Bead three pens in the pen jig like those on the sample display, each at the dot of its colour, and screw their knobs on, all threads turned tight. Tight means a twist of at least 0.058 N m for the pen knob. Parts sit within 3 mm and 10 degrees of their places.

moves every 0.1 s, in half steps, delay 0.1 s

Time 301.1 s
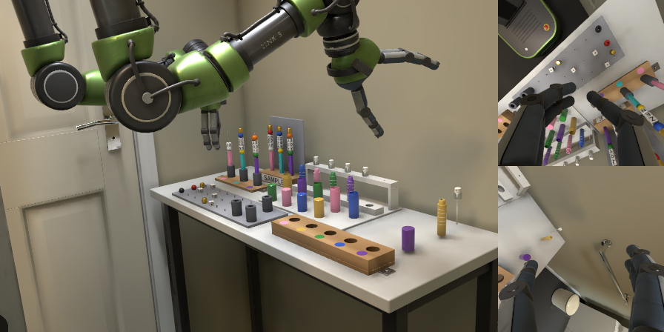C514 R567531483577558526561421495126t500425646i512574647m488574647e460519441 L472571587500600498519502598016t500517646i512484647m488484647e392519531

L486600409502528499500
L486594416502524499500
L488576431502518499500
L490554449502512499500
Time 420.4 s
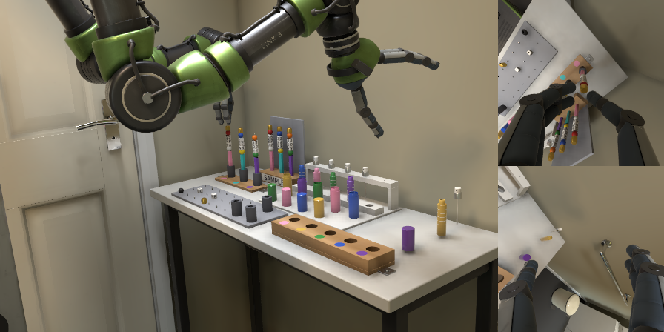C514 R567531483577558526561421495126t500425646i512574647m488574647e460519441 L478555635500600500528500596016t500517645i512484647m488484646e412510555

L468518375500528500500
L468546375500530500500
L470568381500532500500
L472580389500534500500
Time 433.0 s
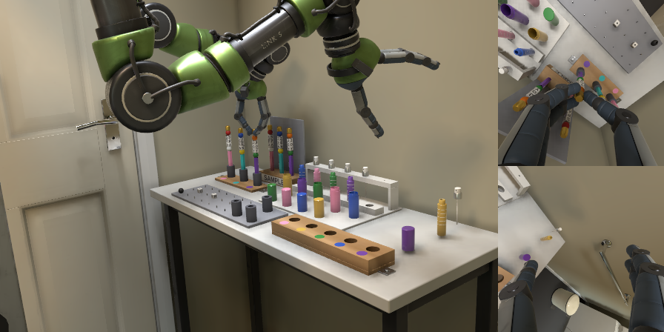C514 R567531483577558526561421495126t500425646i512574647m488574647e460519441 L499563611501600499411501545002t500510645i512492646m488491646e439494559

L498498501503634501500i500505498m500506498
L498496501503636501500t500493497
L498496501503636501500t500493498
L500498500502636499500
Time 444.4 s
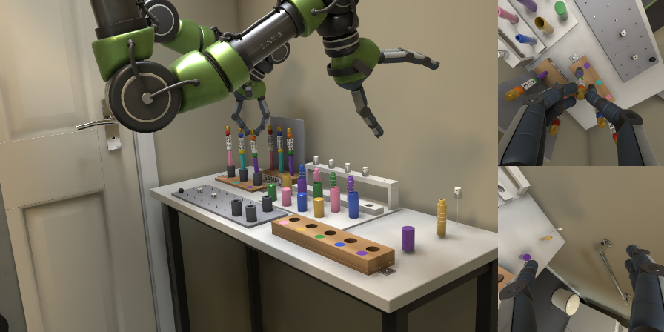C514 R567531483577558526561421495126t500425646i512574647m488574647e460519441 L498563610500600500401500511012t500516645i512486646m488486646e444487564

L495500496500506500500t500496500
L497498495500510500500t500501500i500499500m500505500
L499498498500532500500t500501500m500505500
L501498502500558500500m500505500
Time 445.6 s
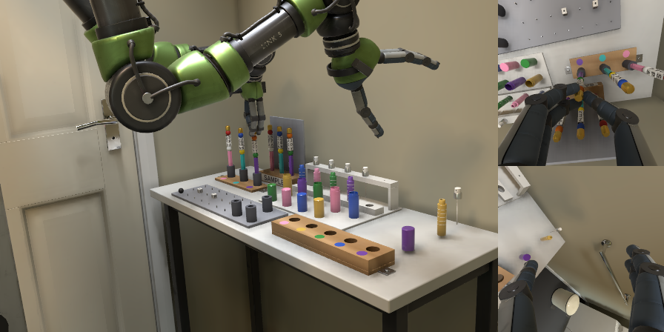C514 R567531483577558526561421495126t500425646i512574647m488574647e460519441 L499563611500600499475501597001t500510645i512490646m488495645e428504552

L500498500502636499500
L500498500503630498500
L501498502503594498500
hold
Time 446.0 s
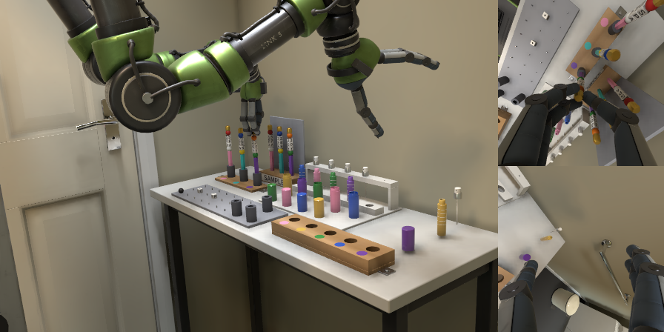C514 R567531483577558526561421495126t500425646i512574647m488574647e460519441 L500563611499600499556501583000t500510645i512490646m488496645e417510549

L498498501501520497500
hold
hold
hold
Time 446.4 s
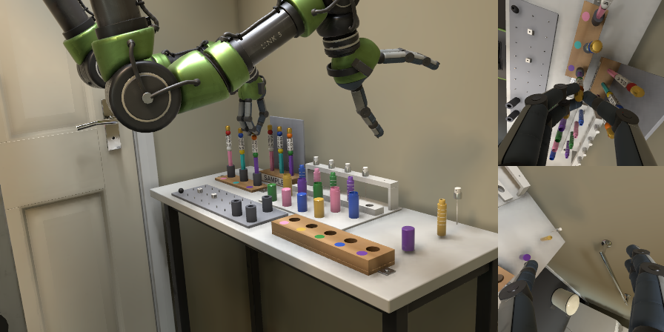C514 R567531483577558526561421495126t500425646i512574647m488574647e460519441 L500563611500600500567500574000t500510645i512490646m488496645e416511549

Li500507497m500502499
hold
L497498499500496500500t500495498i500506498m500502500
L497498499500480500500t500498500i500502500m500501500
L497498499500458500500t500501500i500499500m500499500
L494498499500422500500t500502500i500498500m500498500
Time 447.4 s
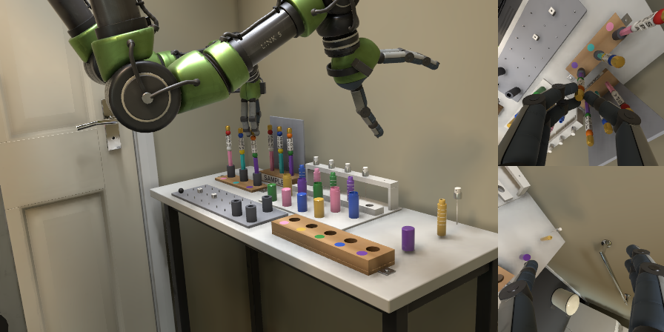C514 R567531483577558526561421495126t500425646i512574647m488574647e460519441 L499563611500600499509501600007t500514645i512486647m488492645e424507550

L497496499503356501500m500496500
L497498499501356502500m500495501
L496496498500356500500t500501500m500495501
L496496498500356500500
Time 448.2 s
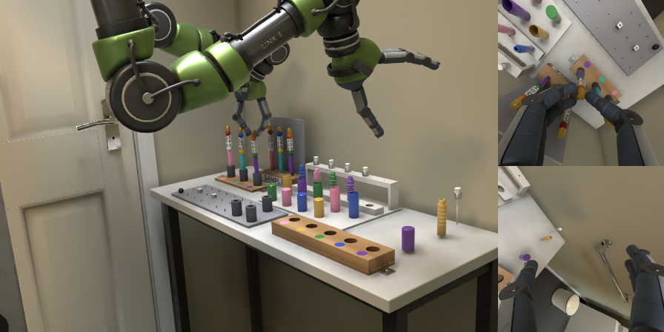C514 R567531483577558526561421495126t500425646i512574647m488574647e460519441 L499563610500600500401500516012t500515645i512486647m488486647e444487564

hold
hold
L497498499500500500500
hold
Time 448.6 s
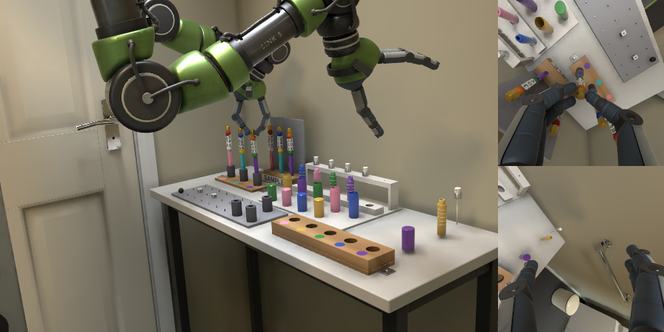C514 R567531483577558526561421495126t500425646i512574647m488574647e460519441 L498563610500600500401500511013t500515645i512486647m488486647e444487564

hold
hold
L497498495500502500500t500496500i500505500m500505500
L496498493500504500500
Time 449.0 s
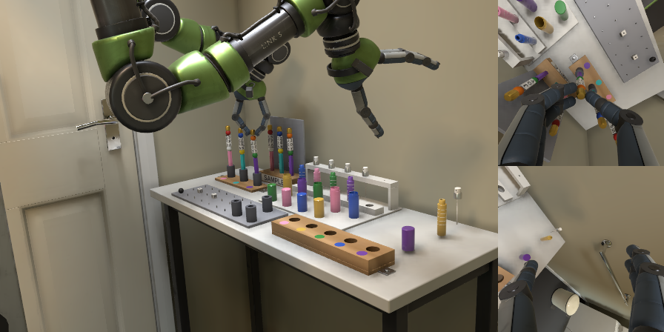C514 R567531483577558526561421495126t500425646i512574647m488574647e460519441 L498563611500600500401500511011t500515645i512486647m488486647e444486564

L496498493500506500500i500505500m500505500
L495498496500510500500t500501500i500500499m500505500
L497498499500532500500i500500499m500505500
L499500503502558499500m500505500
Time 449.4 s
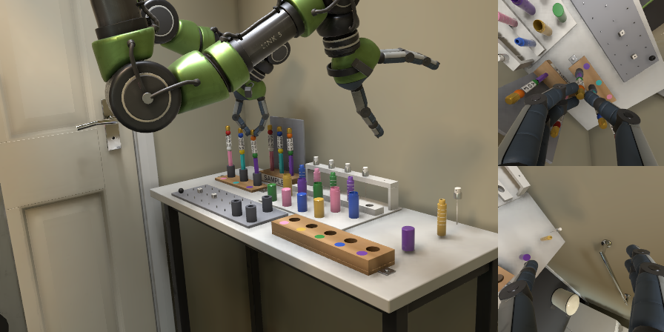C514 R567531483577558526561421495126t500425646i512574647m488574647e460519441 L498563610500600500402500517007t500514645i512488647m488492647e443488563

L502500503501590497500t500496499i500504499m500501499
L499500503502614499500t500495499i500505499m500500499
L499498503500628500500m500500499
L498498501503634501500t500496499i500505499m500501499
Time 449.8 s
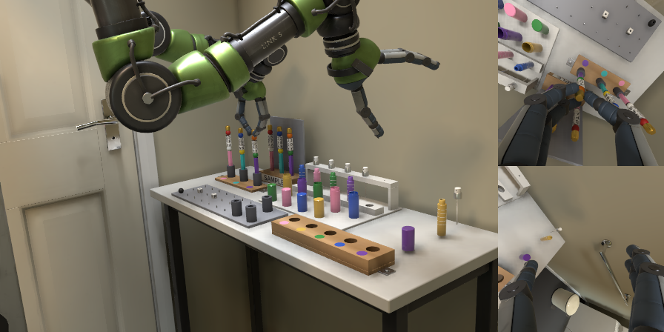C514 R567531483577558526561421495126t500425646i512574647m488574647e460519441 L499563611501600499420501560003t500512645i512489647m488494646e439494559

L498498501503636501500t500496498i500505498
L500498500502638499500t500495498i500506498m500502499
L500498500502636499500m500502499
L500496500502636499500t500494498i500507498m500503499
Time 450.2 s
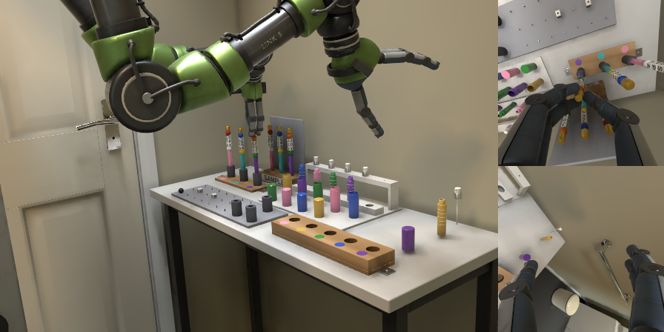C514 R567531483577558526561421495126t500425646i512574647m488574647e460519441 L499564611500600499494501600002t500511645i512490647m488494646e425506551

L500498500502636499500i500507497m500503498
L500498500502630499500t500494497i500508497m500504498
L501496502503594498500
L499496503t500493497m500503499
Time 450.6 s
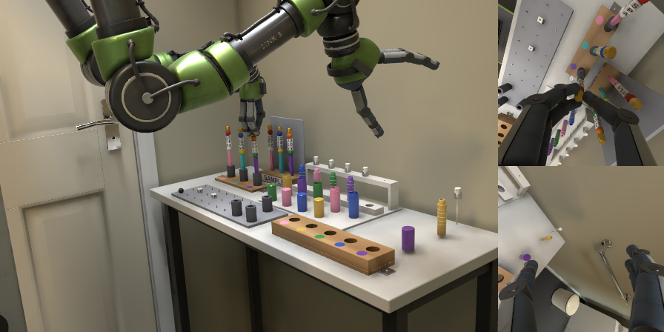C514 R567531483577558526561421495126t500425646i512574647m488574647e460519441 L500563611499600500561501579000t500510644i512490646m488495645e417510549

hold
L497498499
hold
hold
L497498499500482500500t500497499i500504499m500502500
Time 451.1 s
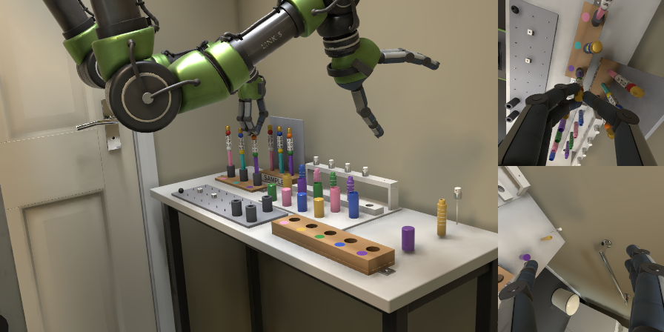C514 R567531483577558526561421495126t500425646i512574647m488574647e460519441 L500563611500600500567500574000t500510644i512490646m488495645e416511549

L496498501500458500500t500500499i500501500m500501500
L494498499498420501500t500501500i500498500m500498500
L494500499498390501500t500502500i500497500m500497500
L494498499500368500500t500502500m500496500
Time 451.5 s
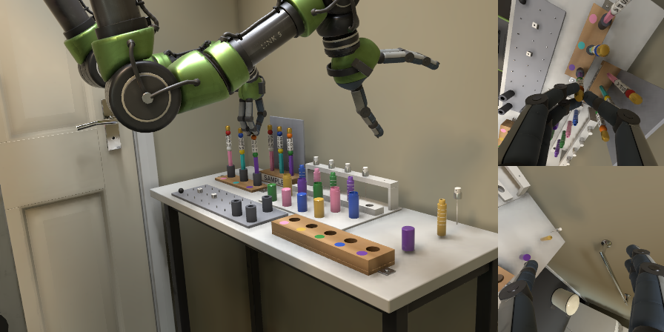C514 R567531483577558526561421495126t500425646i512574647m488574647e460519441 L499563611500600499545501589003t500512644i512489647m488494646e419509549

L497498499502360499500t500502500i500498500
L496498501503356501500t500502500i500498500
L496498501503356501500t500501500m500497500
L496496501501354502500m500496501
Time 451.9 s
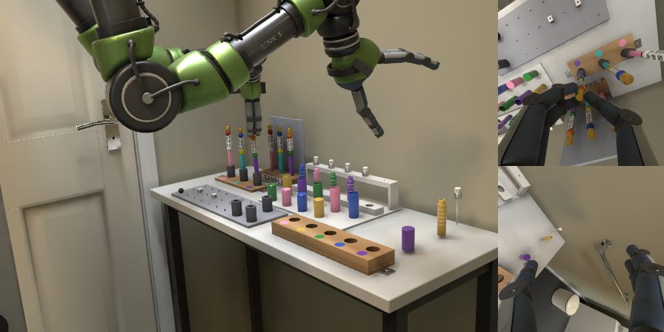C514 R567531483577558526561421495126t500425646i512574647m488574647e460519441 L499564611501600499470501595008t500514644i512486647m488491646e430503553

L496496498501356502500t500501501m500496501
L496496498498356501500m500497501
L494496499499364503500m500498500
L494496499499400503500m500498500
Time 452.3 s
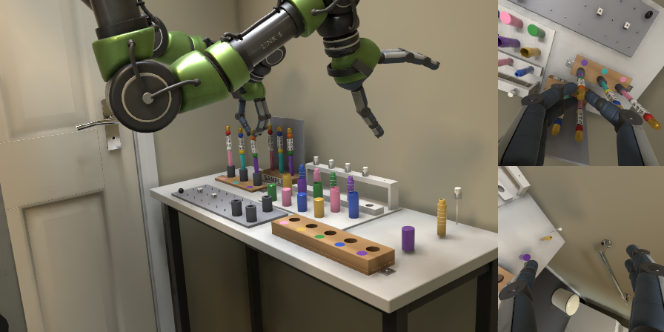C514 R567531483577558526561421495126t500425646i512574647m488574647e460519441 L499564610501600500410501543012t500515645i512485647m488487647e441491561

hold
hold
hold
L497496499
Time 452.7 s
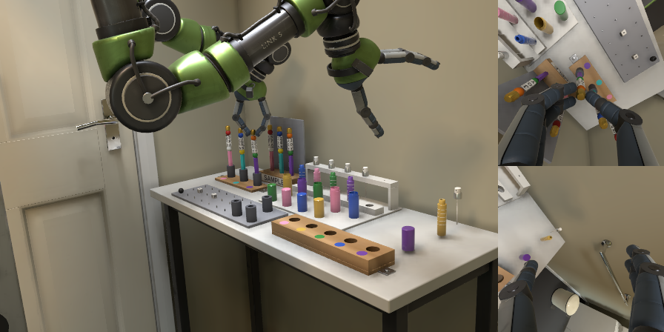C514 R567531483577558526561421495126t500425646i512574647m488574647e460519441 L498564610500600500401500511013t500515645i512485647m488486647e444486564

hold
hold
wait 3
L496496498t500495500i500506500m500505500
L495496496502504499500
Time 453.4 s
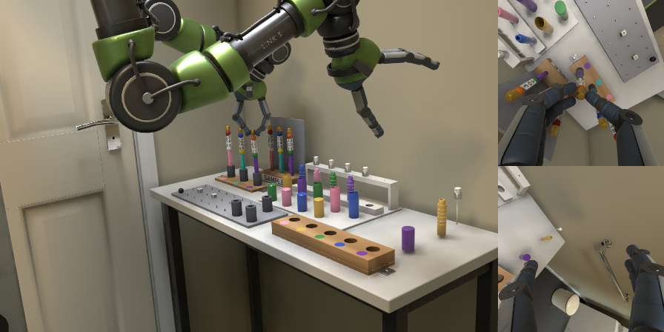C514 R567531483577558526561421495126t500425646i512574647m488574647e460519441 L499563611500600500401500511013t500515645i512485647m488486647e445486564

L495498496t500495500i500506500m500505500
L495498496500510500500t500501500i500501499m500505500
L496498498500532500500m500505500
L498498501500560500500t500501499m500505500
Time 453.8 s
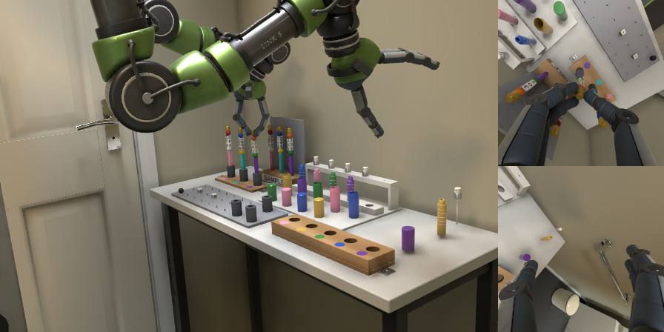C514 R567531483577558526561421495126t500425646i512574647m488574647e460519441 L498563610500600500401500515006t500513646i512488648m488491647e443488563

L499500503500592500500t500494498i500505499m500501499
L499500503500614500500t500491497i500507498m500502498
L499498503500628500500t500489496i500509497m500503497
L498498501502634499500m500504498
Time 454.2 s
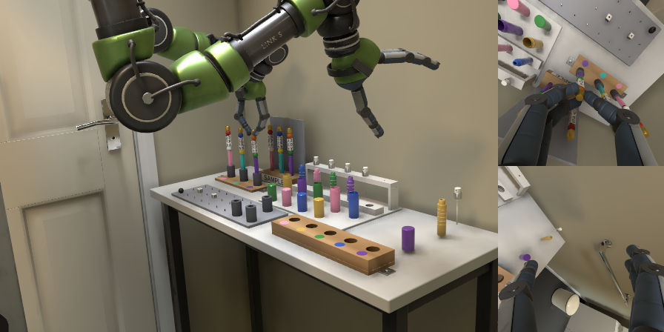C514 R567531483577558526561421495126t500425646i512574647m488574647e460519441 L499563611500600499420501561001t500510645i512489647m488494646e437497557

L498498501502636499500t500493497m500504498
L498498501502636499500t500494498
L500498500502636499500
L500498500502636499500
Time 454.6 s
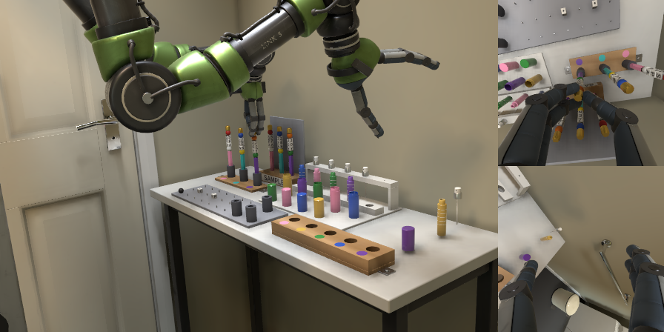C514 R567531483577558526561421495126t500425646i512574647m488574647e460519441 L499563611500600499484501599000t500510645i512489647m488495645e425506551

L500498500502636499500
L500498500503630498500
L501498502503594498500
hold
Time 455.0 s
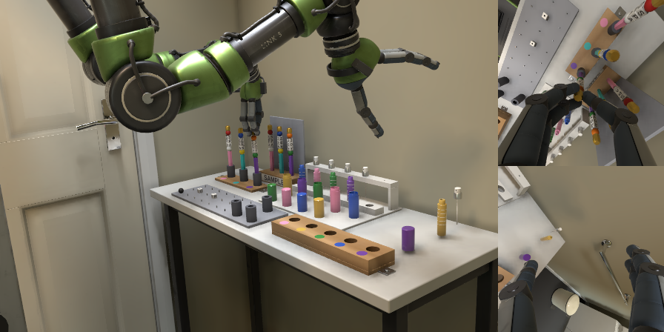C514 R567531483577558526561421495126t500425646i512574647m488574647e460519441 L499563611499600499549501587000t500510645i512489647m488495645e418510549

L498498501t500495498m500502499
Lt500496499i500507498
hold
Lm500501500
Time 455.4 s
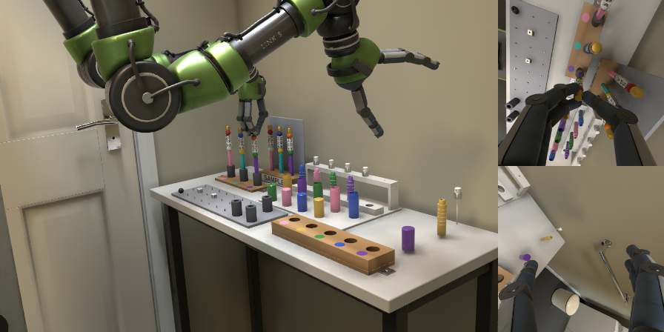C514 R567531483577558526561421495126t500425646i512574647m488574647e460519441 L500563611500600500567500574001t500510645i512490647m488495645e416511549

Lt500495498i500506498
hold
hold
L496500498
hold
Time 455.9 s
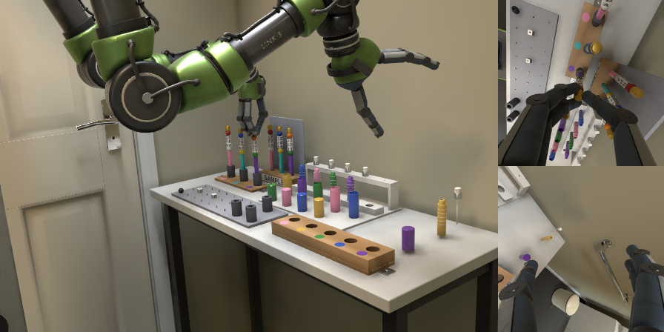C514 R567531483577558526561421495126t500425646i512574647m488574647e460519441 L500563611500600500567500574001t500510645i512490647m488494646e416511549

hold
hold
hold
L497498499500482500500t500498499i500503499
L496498501500458500500t500501500i500501500m500501500
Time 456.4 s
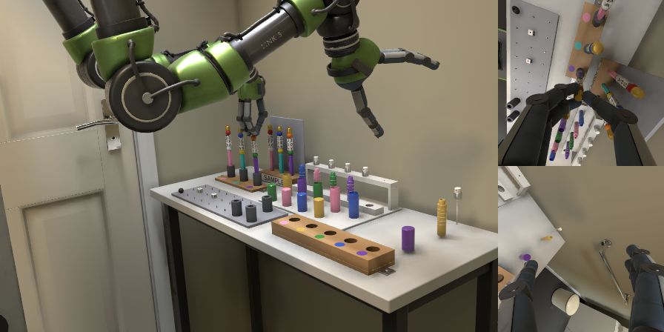C514 R567531483577558526561421495126t500425646i512574647m488574647e460519441 L499563611500600500567500574001t500510645i512490647m488494646e416511549

L496498501500420500500t500502500i500498500m500498500
L496498501500390500500t500502500i500497500m500497500
L496498501500368500500t500503500i500496500m500495500
L497498499502360499500t500503500i500496500
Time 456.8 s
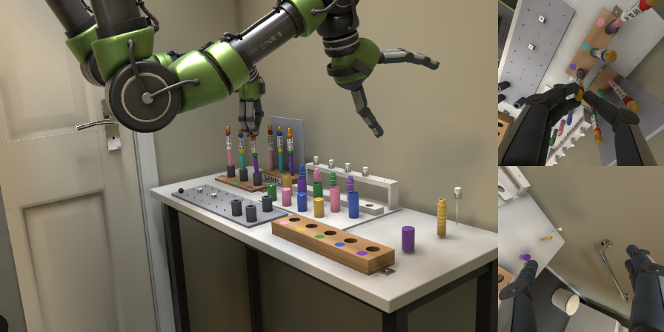C514 R567531483577558526561421495126t500425646i512574647m488574647e460519441 L499564611500600499529501596005t500512645i512487647m488493646e421508549

L496498501502356499500t500503500i500497500m500496500
L496498498503356501500t500501500i500499500m500496501
L494496499501356502500
L496496498501356502500i500501499
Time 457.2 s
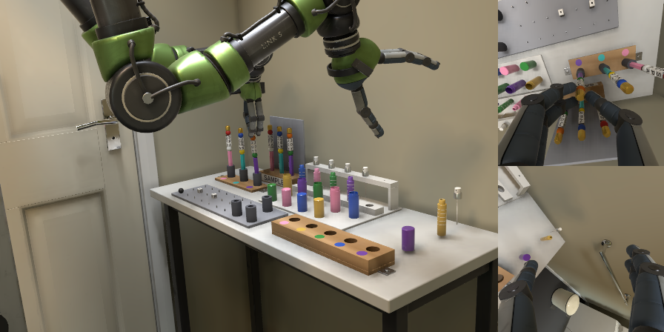C514 R567531483577558526561421495126t500425646i512574647m488574647e460519441 L499564611501600500451501587012t500515646i512484647m488488646e433500554

L496496498498356501500m500498500
L496496498499362503500
L494496499499400503500
Lt500501500
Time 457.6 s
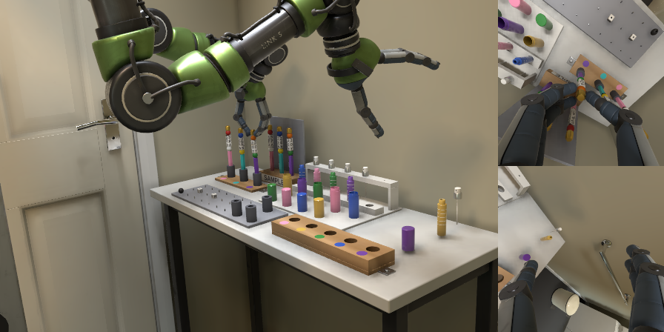C514 R567531483577558526561421495126t500425646i512574647m488574647e460519441 L499564610501600500406501535012t500515645i512485647m488486646e441491561

L494496499500480500500
hold
hold
hold
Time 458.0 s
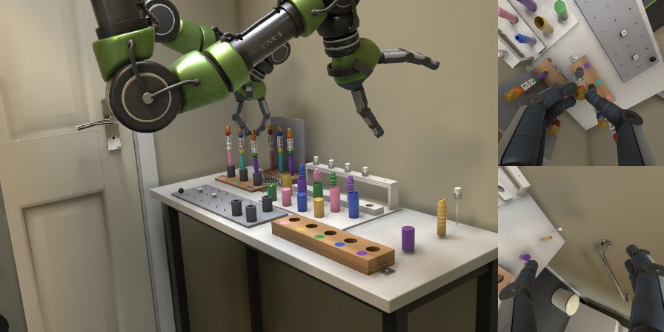C514 R567531483577558526561421495126t500425646i512574647m488574647e460519441 L498563610500600500401500511013t500516646i512485646m488486646e444487564

L496500498500502500500t500495500i500505500m500504500
L496500498500504500500
L495498496500506500500t500495500m500504500
L496498498500510500500t500499500i500501500m500505500
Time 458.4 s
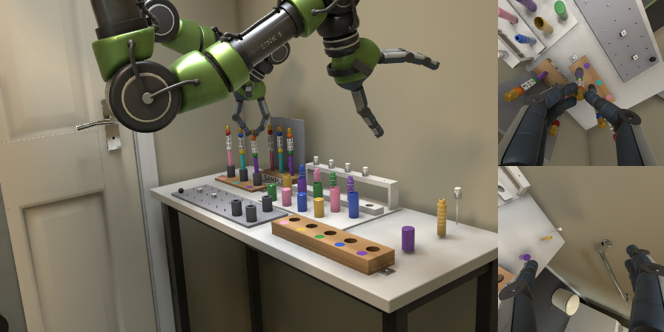C514 R567531483577558526561421495126t500425646i512574647m488574647e460519441 L498563610500600500401500512007t500513646i512488647m488488646e444487564

L497498499500532500500
L501498502500558500500m500505500
L501498502500592500500t500499499m500502500
L501498502502614499500t500495498i500504498m500501499
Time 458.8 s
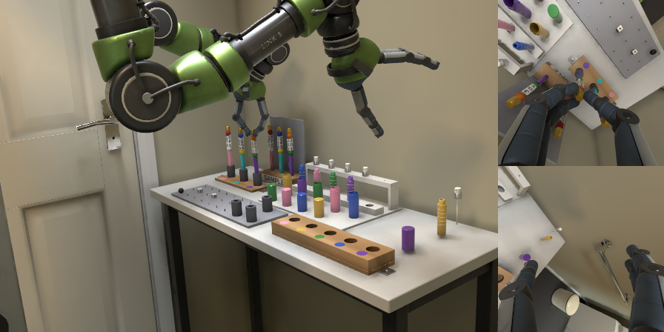C514 R567531483577558526561421495126t500425646i512574647m488574647e460519441 L498563610500600500405500531005t500513646i512488647m488493647e441491561

L500498500502628499500t500492497i500506498m500503498
L498498501502634499500t500490496i500508497m500504498
L498498501502636499500t500492497m500504498
L498498501502638499500t500494497
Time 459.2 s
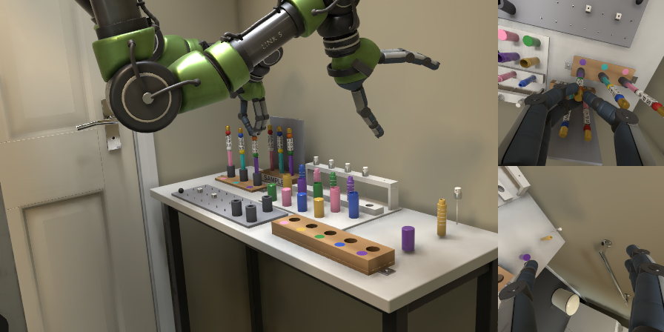C514 R567531483577558526561421495126t500425646i512574647m488574647e460519441 L499564611501600499440501580001t500510645i512489647m488494646e434500555

L500498500502636499500i500508497m500504498
L500498500502636499500
L500498500502636499500t500494498
L500498500503630498500
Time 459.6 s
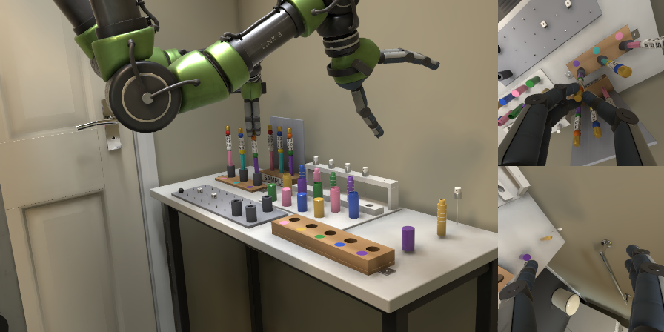C514 R567531483577558526561421495126t500425646i512574647m488574647e460519441 L499564611500600499522501597000t500509644i512489646m488494645e420509549

L498496501503594498500
hold
L498498501
hold
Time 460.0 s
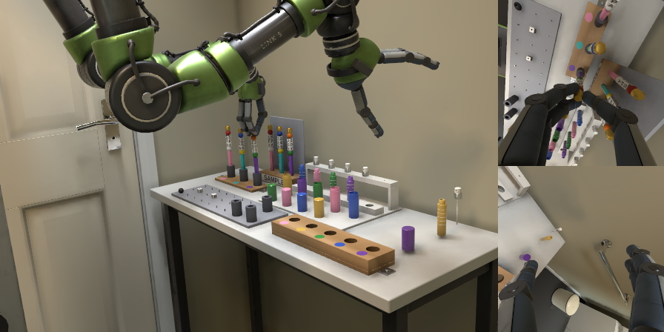C514 R567531483577558526561421495126t500425646i512574647m488574647e460519441 L499563611500600500566500575000t500509645i512489646m488494645e416511549

hold
hold
L497498499500482500500t500495498i500505498m500502499
L494498499500458500500t500499500i500502500m500501500
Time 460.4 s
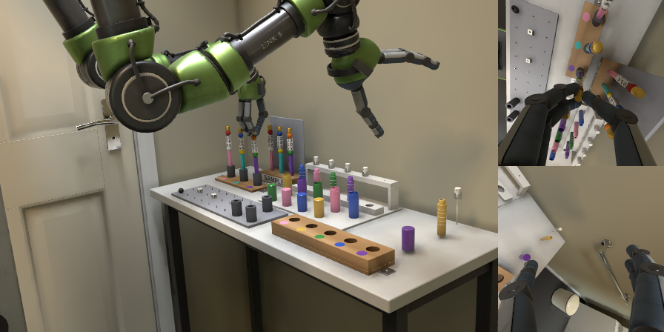C514 R567531483577558526561421495126t500425646i512574647m488574647e460519441 L500563611500600500566500575000t500509645i512489646m488494645e416511549

L494498499500420500500t500501500i500499500m500499500
L494498499500390500500t500502500i500498500m500498500
L496498501500368500500t500503500i500497500m500496500
L496498501500358500500t500503500i500497500
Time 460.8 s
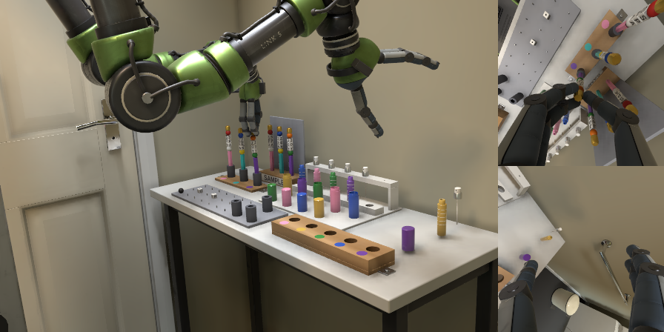C514 R567531483577558526561421495126t500425646i512574647m488574647e460519441 L499564611500600499519501598005t500512645i512487647m488492646e421508549

L496498501501356502500i500497500
L496498501501356502500m500498500
L494496499501356502500t500501500i500500499m500497500
L496496498501356502500t500501500i500501500m500496501
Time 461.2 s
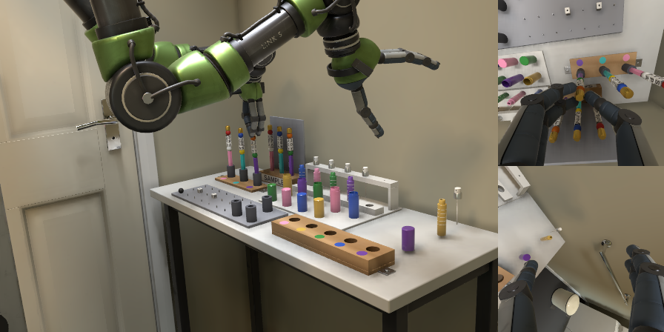C514 R567531483577558526561421495126t500425646i512574647m488574647e460519441 L499564611501600499442501582010t500514645i512485647m488489646e433500554

L496496498501356502500t500501500
L496496498501364502500t500501500
L494496499499400503500
hold
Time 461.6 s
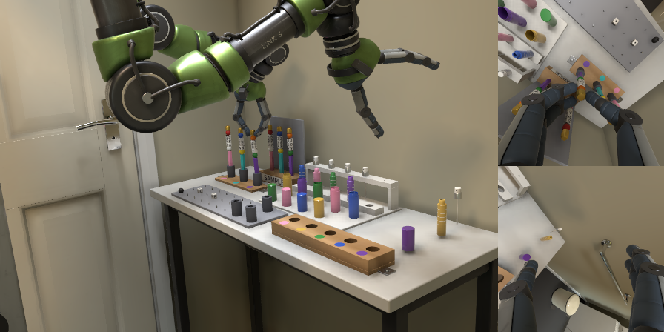C514 R567531483577558526561421495126t500425646i512574647m488574647e460519441 L499564610500600500402500520012t500515645i512486647m488486646e443488563

L494496499
hold
hold
hold
